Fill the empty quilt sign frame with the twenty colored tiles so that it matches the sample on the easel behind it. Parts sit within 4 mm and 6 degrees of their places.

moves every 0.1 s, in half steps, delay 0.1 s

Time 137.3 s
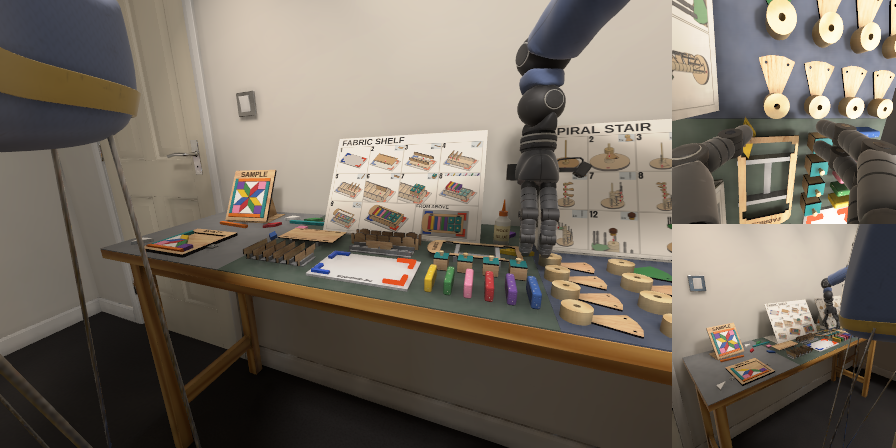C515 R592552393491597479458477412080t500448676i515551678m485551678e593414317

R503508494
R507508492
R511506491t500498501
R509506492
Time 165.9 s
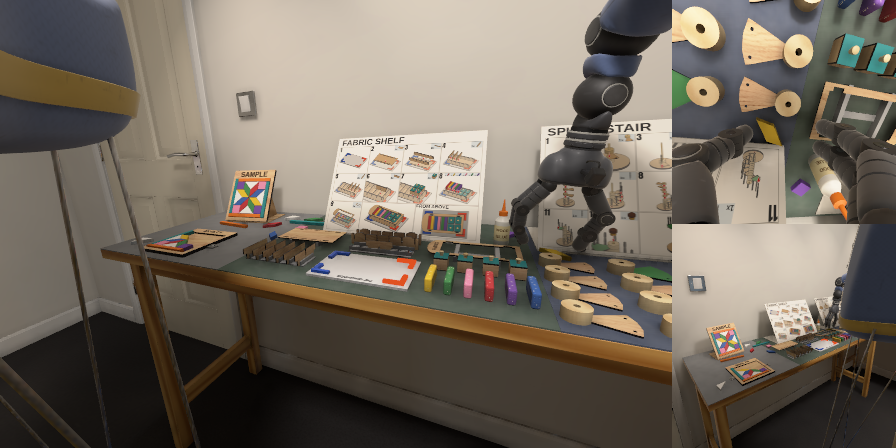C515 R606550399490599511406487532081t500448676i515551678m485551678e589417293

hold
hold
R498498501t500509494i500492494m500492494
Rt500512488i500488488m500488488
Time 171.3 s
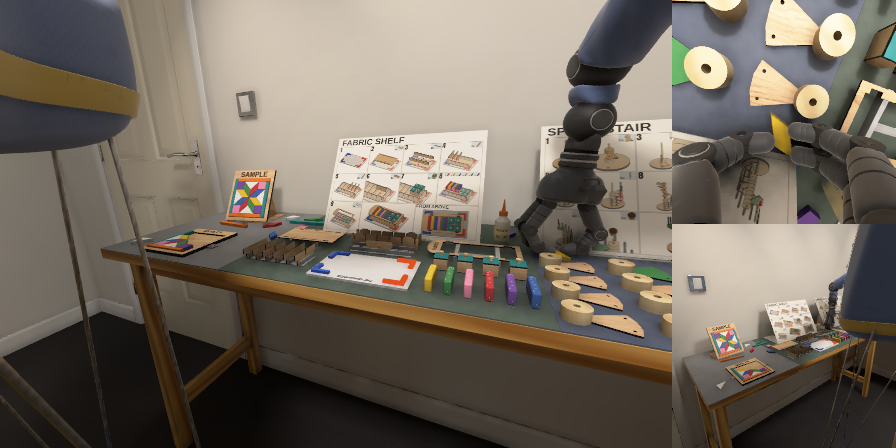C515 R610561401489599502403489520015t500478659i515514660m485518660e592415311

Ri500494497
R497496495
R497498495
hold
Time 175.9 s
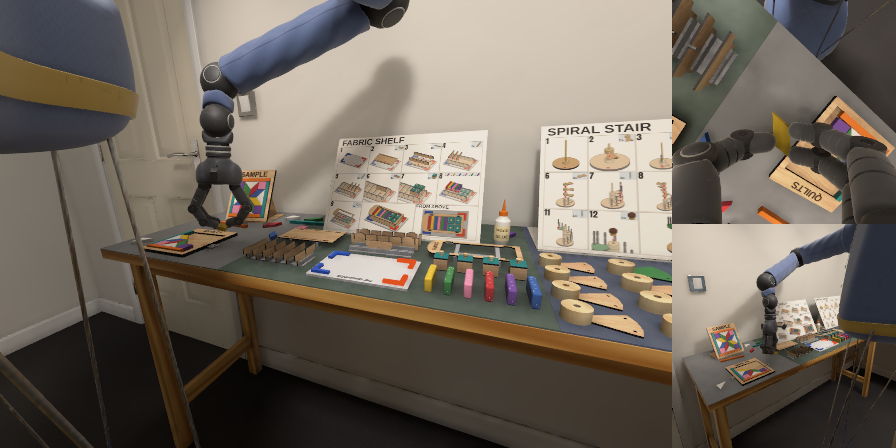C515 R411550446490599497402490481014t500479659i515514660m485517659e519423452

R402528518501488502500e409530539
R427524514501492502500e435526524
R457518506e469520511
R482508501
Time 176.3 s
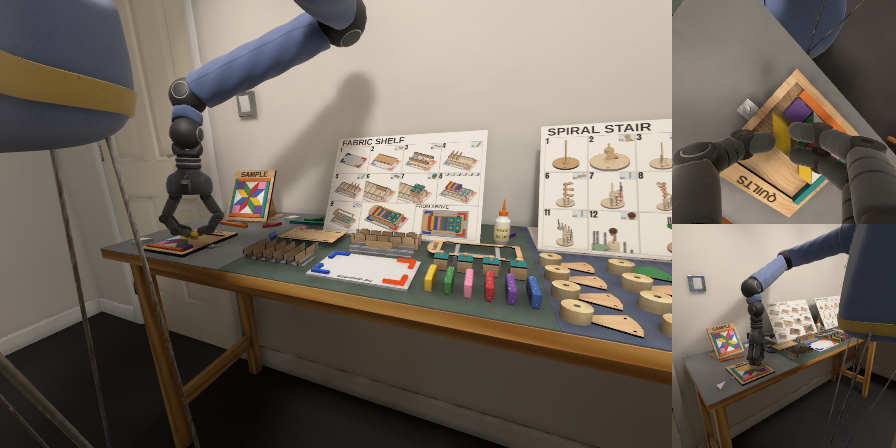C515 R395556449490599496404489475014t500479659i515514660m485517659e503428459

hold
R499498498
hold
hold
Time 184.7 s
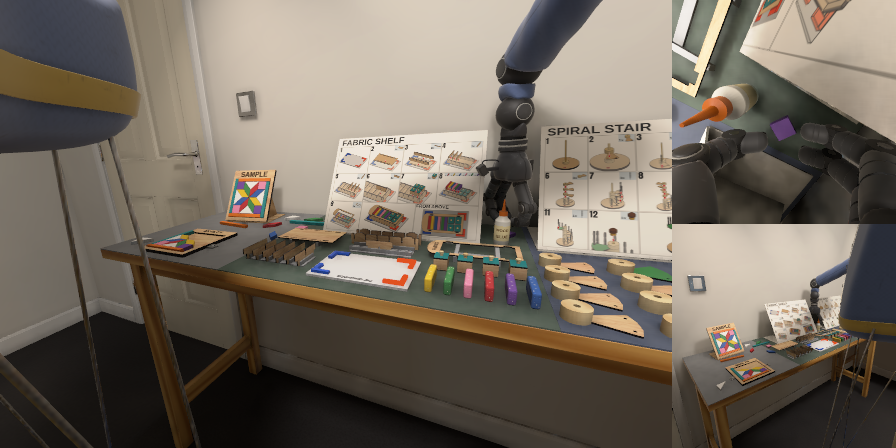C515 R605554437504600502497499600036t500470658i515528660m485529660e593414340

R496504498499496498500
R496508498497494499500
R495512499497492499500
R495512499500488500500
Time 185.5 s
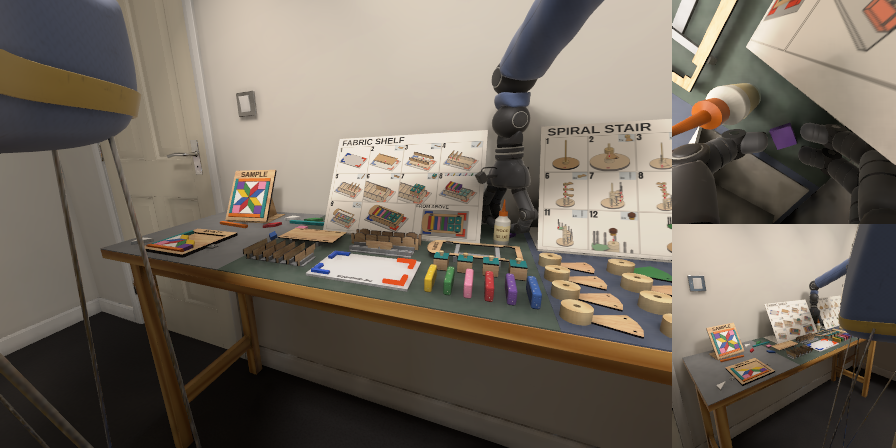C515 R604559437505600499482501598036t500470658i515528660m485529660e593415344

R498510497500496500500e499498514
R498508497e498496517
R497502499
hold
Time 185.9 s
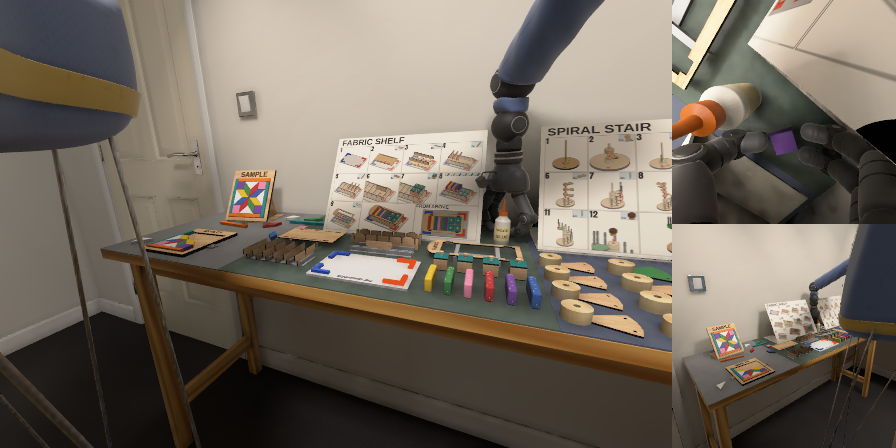C515 R604561437505600499482502598036t500470658i515528660m485529660e592415345

hold
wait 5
Rt500506500i500495500m500495500
hold
Rt500505500i500495500m500495500
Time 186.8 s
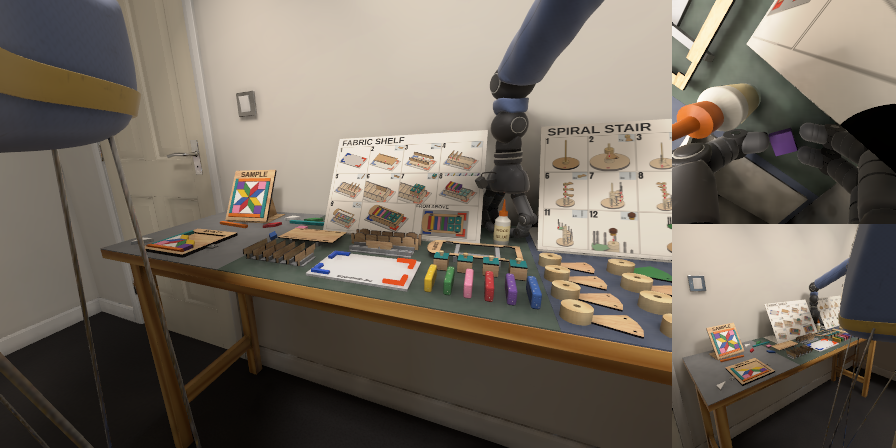C515 R604561437505600499482501598027t500475659i515524660m485525660e592415345

Ri500495500m500494500
Rt500502500i500495500m500495500
Rt500502500i500495500m500494500
Rt500499499i500499499m500499499
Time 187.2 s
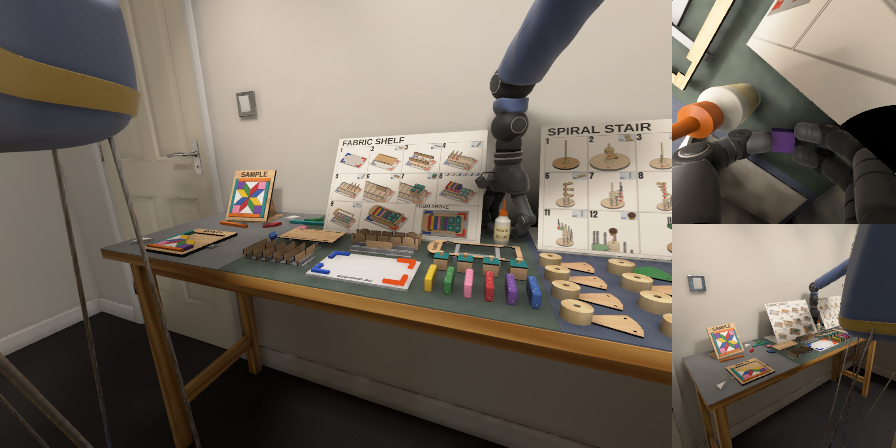C515 R604561437505600499482501598022t500476659i515520661m485520661e592415345

Rt500501498i500498498m500498498
Rt500503498i500498498m500498498
Rt500504498i500497499m500497499
Rt500505498i500496499m500496499
hold
Rt500506498
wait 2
R497492499
R499488498500502500500
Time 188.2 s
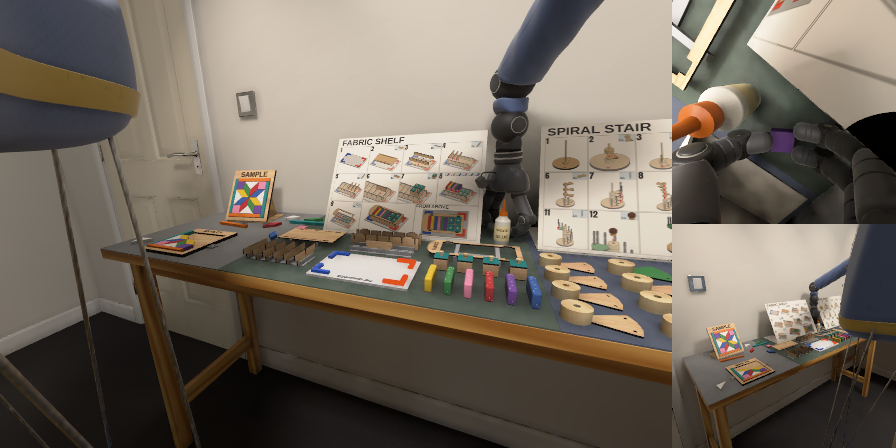C515 R604561437505600499482501598022t500476659i515520660m485520660e592415345

R501480497502508499500
R503474498503516501500
R503470498503518501500
R504468500503518501500
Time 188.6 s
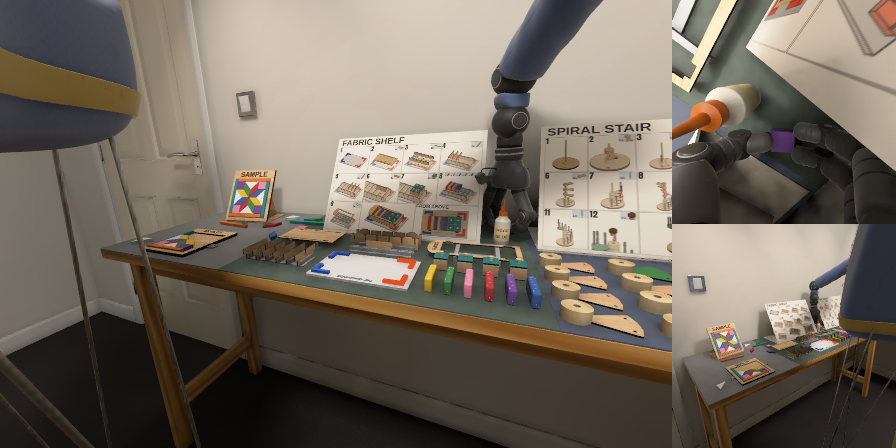C515 R604556437505600500491500600022t500476659i515520660m485520660e593414342

R503464501503514501500
R502460499501510502500
R501458497499506503500
R500458496500506504500
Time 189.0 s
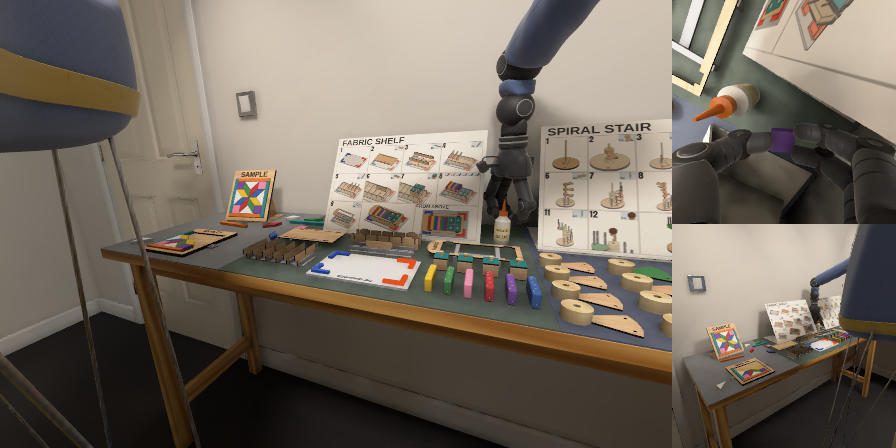C515 R605549437503600501499499600022t500476659i515520660m485520660e593414338

R499456494500506504500
R498454492500506504500
R497452490502508503500
R495450484503510505500
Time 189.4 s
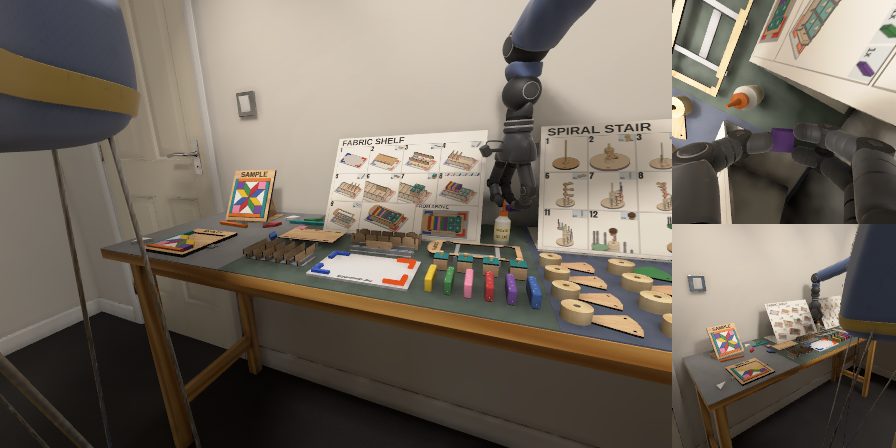C515 R605540436500600502504498600022t500476659i515520660m485520660e593413332

R491452477501512506500
R487454473501512506500
R480458470500512504500
R475460468502510503500
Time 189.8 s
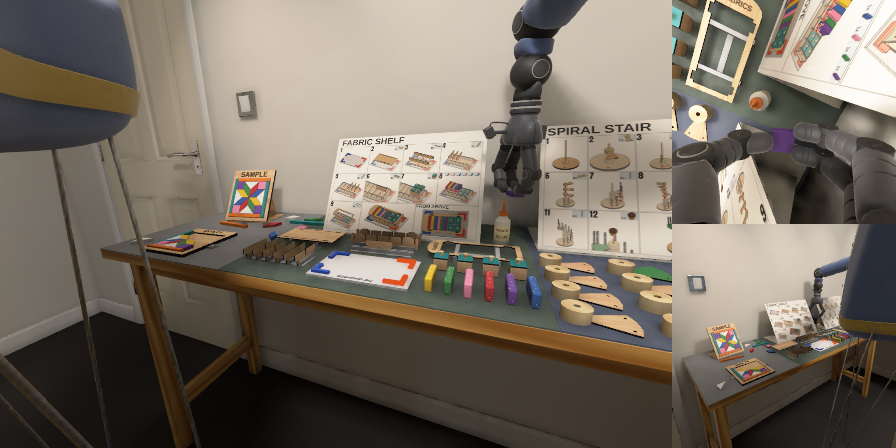C515 R603531431497600504513496599022t500476659i515520660m485520660e593414323

R468464468502508503500e495514456
R462470467
R456476472501502502500
R450480474
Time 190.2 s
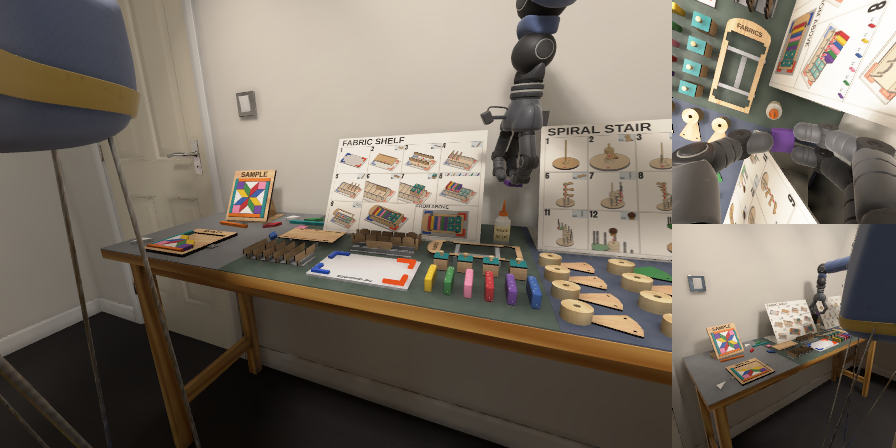C515 R597525425496600506516495599022t500476659i515520660m485520660e593416313

R440484477500496500500
R431484485499492498500
R427488489499490498500
R424492493499490498500
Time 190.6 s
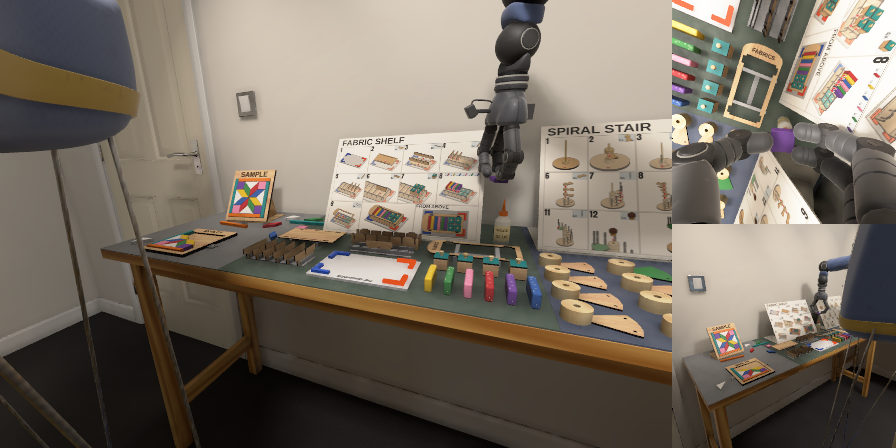C515 R584522421497600506513495599022t500476659i515520660m485520660e592416310

R413492497498486497500
R394492504498482497500
R376492510498482497500
R366494513496482498500
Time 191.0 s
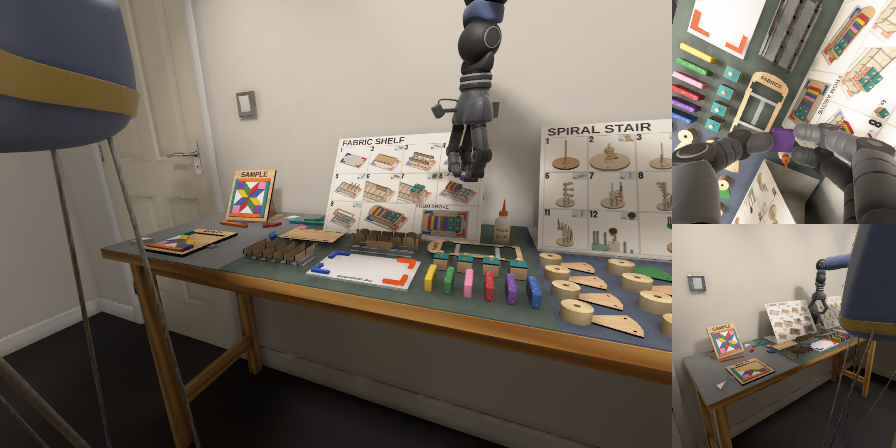C515 R564521421500600505502495600022t500476659i515520660m485520660e593414318

R361494516496480498500
R360496519498480497500
R360496521499480498500
R360498521497482499500
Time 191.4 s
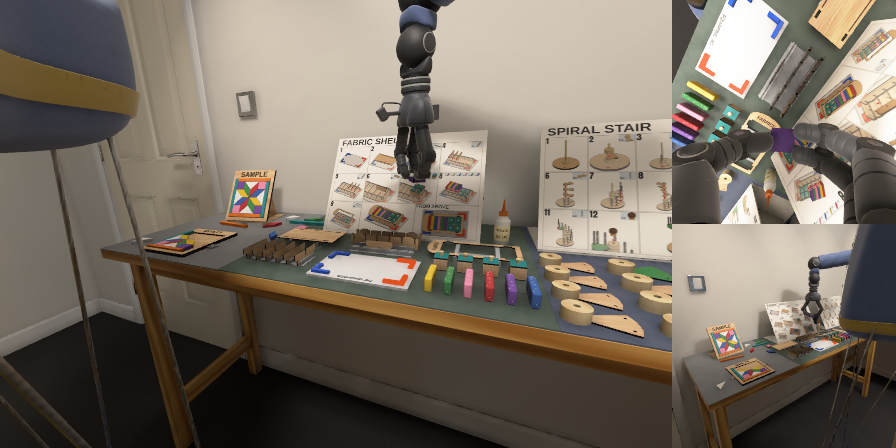C515 R535521425502600503488497599022t500476659i515520660m485520660e593412341

R368498524497484499500
R375498524500484500500
R381498523500484500500
R380500524500484500500
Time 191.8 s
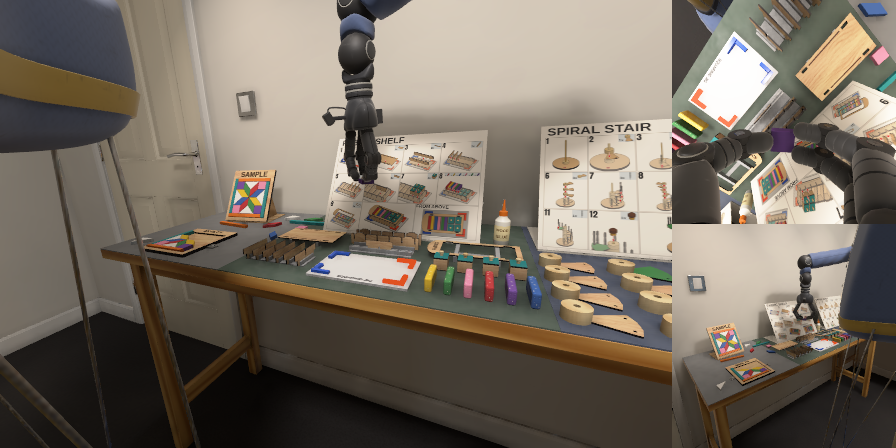C515 R508521431503600503476498597022t500476659i515520660m485520661e587412370

R377502527500484500500
R374502529500484500500
R375504528500484500500
R376506530500482500500
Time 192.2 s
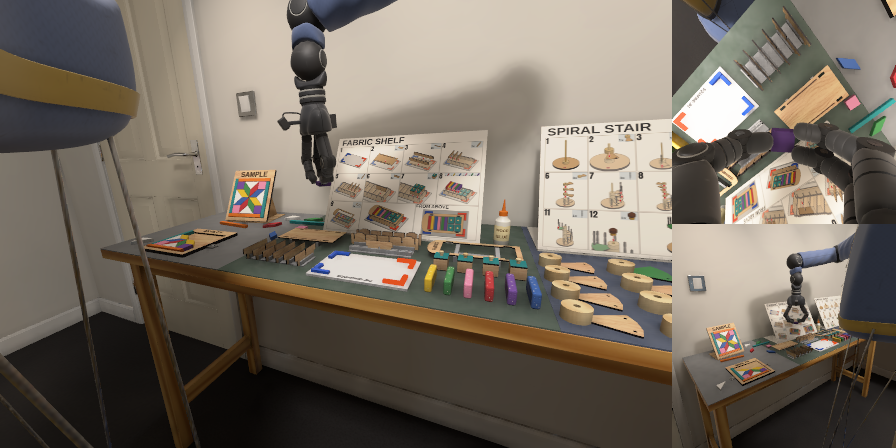C515 R482522437504600503465499594022t500476659i515520660m485520661e573414401

R377508532498480501500
R376510533500480500500
R375514536500480500500
R373520537500478500500
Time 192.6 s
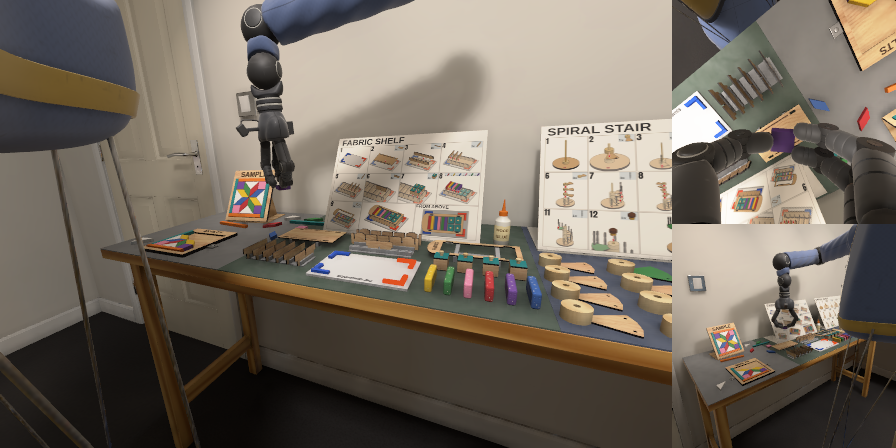C515 R456525444504600503452500588022t500476659i515520660m485520661e552418428

R372524538500474500500
R370530539500472500500e367430605
R371534540501472502500
R369540546503468501500
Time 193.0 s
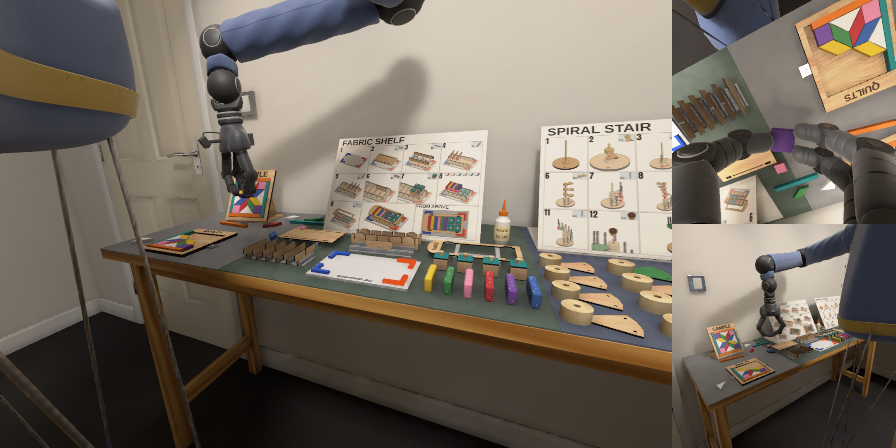C515 R431531452504600503437501578022t500476659i515520660m485520661e524413450

R372550542500468500500e380528560
R382556541500468500500e391538547
R388560542501466502500e395540538
R397562537501468502500e398528532
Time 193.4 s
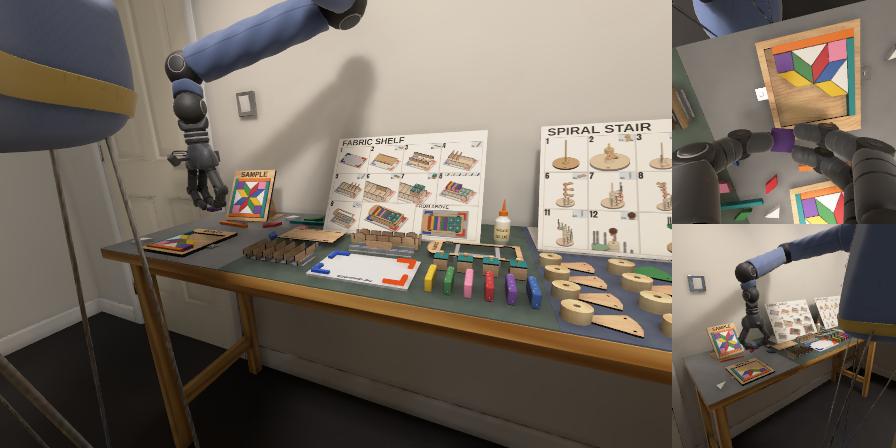C515 R404542462504600503420502560022t500476659i515520660m485520661e497420461

R410560532503472501500e406524525
R432548526503478501500e430522515
R458534515501486502500e462524506
R479518508501492502500
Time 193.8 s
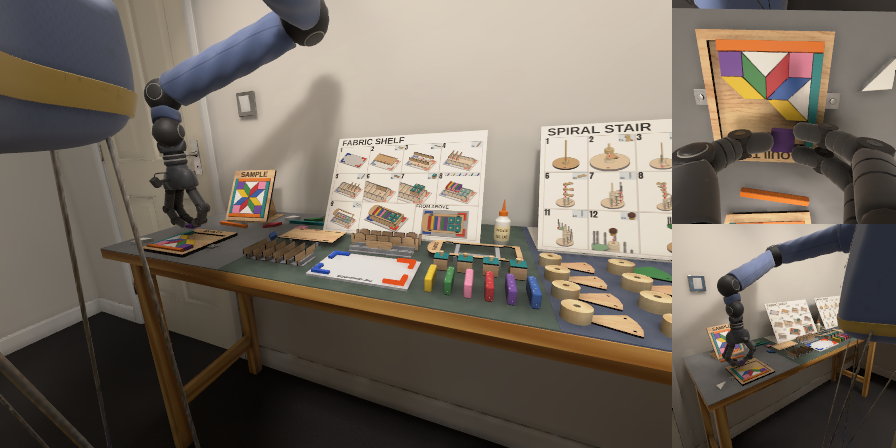C515 R386554468504600503410502544022t500476659i515520660m485520661e480424466

R492508502
hold
hold
hold
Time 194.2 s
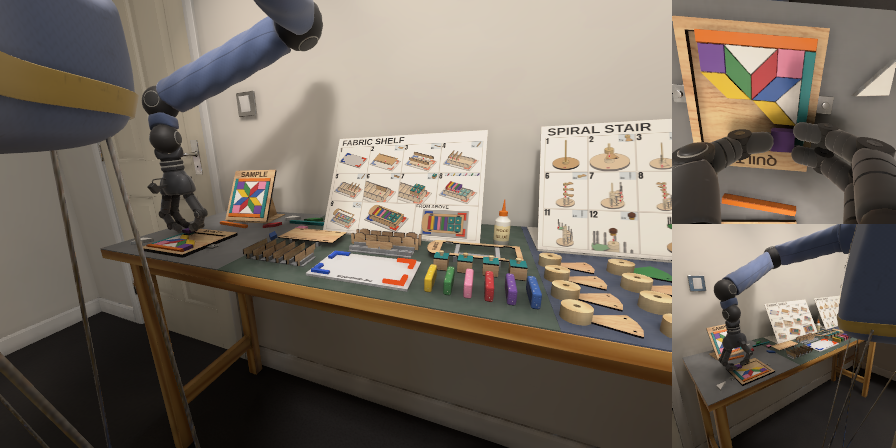C515 R384556469503600503409501542022t500476659i515520660m485520661e479425466

hold
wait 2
R500500500
hold
R499498498
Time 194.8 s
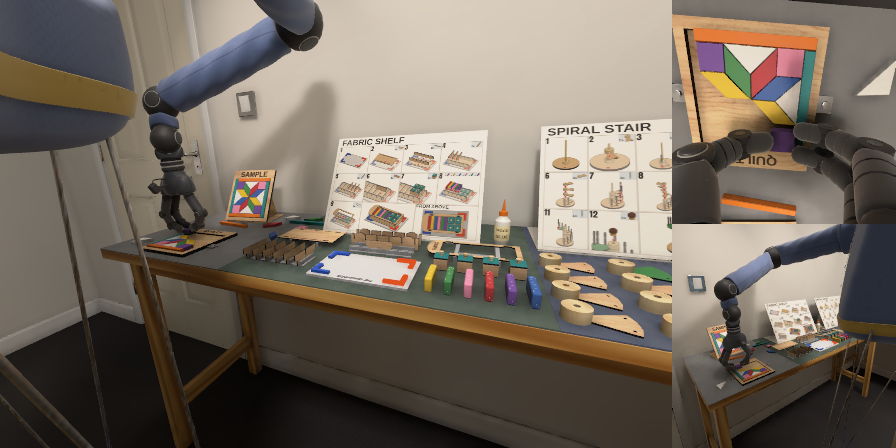C515 R385557469503600503409501542022t500476659i515520660m485520661e480425466

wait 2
R498502497
R500504496500502500500
R498506497
R496506498502502499500
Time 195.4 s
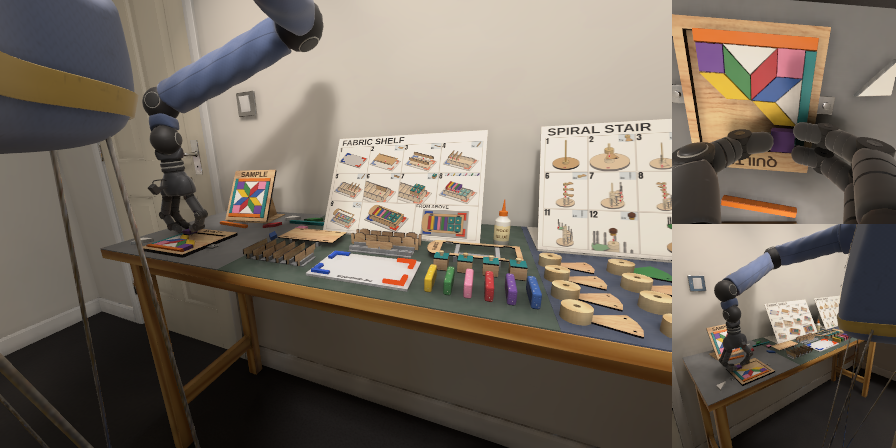C515 R385557469503600503410501543022t500476659i515520660m485520661e480426465

R494504497
hold
R496500498
hold
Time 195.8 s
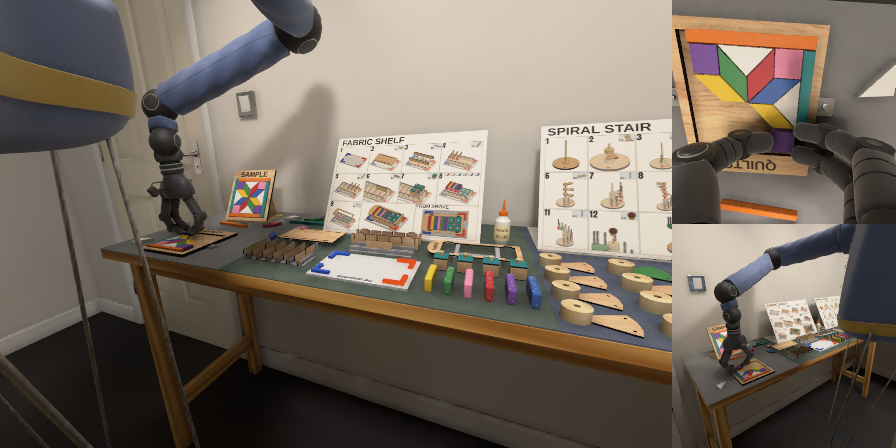C515 R384558469504600504410501543022t500476659i515520660m485520661e479426466

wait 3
Rt500503499i500498499m500498499
R499496498t500501500i500499500m500499500
R499494498t500498500i500502500m500502500
R502492499500502500500t500497500i500503500m500503500
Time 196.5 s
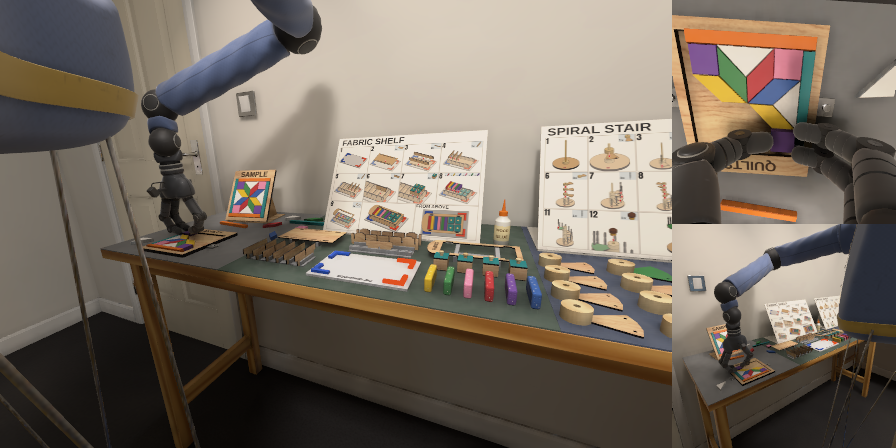C515 R384558469503600504410501543022t500476659i515520661m485520661e479426466

R515484503500506500500t500498500i500504500m500504500
R536476507498510501500t500500499i500502500m500502500
R571474514499520503500t500501500
R601476522499528503500t500501500e607482473
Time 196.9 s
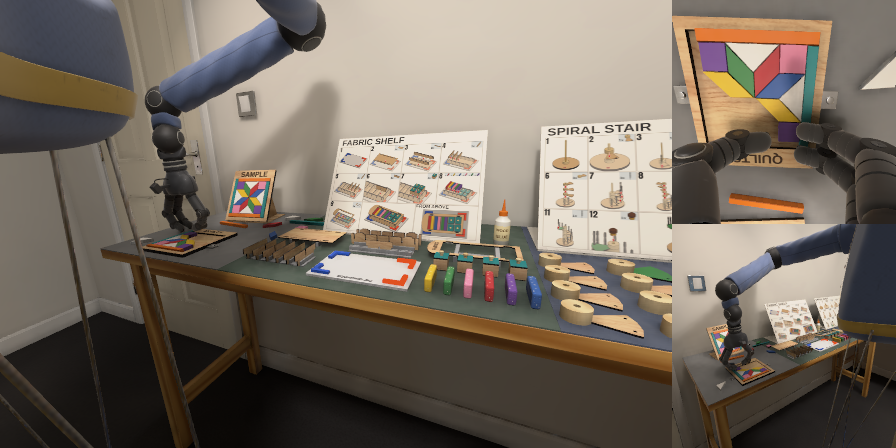C515 R392555471503600503414501551027t500474658i515524661m485524661e488424464

R621480529499534503500e618482464
R626484531499536503500e618486457
R626492531499536503500e619496450
R626492533499534503500e614494445
